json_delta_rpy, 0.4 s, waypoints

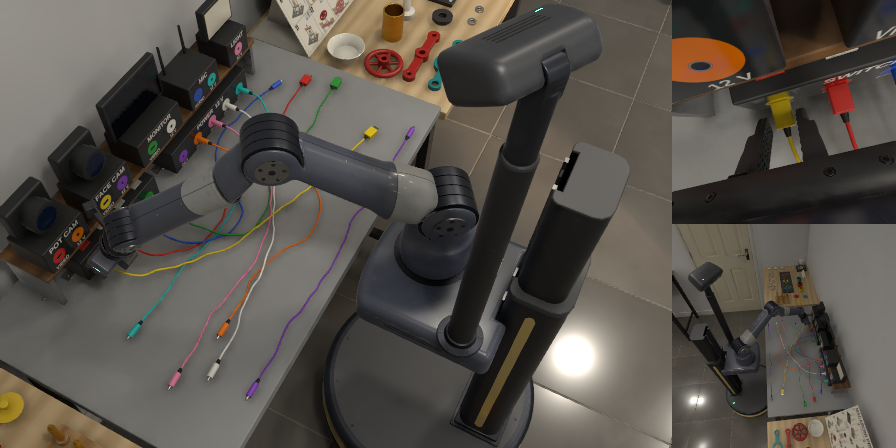R 661 330 50, 50 1 -87, 1 -100 -1, 28. Base. Camera -123 783 1320, 26 -50 -83, -88 -47 0

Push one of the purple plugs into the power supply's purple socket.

{"arm": {"position": {"x": -50.2, "y": -51.6, "z": 37.6}, "rotation": {"roll": -0.1, "pitch": 0.1, "yaw": -5.4}, "grip": 0.18}, "base": {"forward": 0.2, "left": 0.0, "turn_left": 0.0}}
